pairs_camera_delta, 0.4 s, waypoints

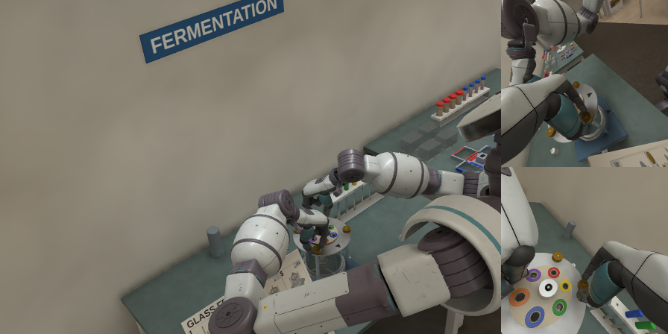R 233 163 1817, 12 82 56, -84 -22 49, 11, tips 21 35 153, 23 80 155, 9 54 83. L 209 254 1682, 13 82 55, -80 42 -43, 11, tips 21 -36 153, 23 -82 155, 9 -54 81. Base. Camera 1378, -12 -82 -55

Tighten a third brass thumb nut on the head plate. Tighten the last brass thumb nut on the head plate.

R: position x=+0 y=+1 z=+2 rotation rx=-5.0 ry=-30.9 rz=-20.5 grip=+3 thumb thumb_x=-1 thumb_y=-1 thumb_z=-1 index index_x=-1 index_y=+3 index_z=-1 middle middle_x=+0 middle_y=+0 middle_z=+0 | L: position x=-1 y=+0 z=-1 rotation rx=-4.3 ry=-30.9 rz=-20.6 grip=+3 thumb thumb_x=+1 thumb_y=+1 thumb_z=+0 index index_x=+0 index_y=-1 index_z=+0 middle middle_x=+0 middle_y=+0 middle_z=+1 | base forward=+0 left=+0 turn_left=+0.0
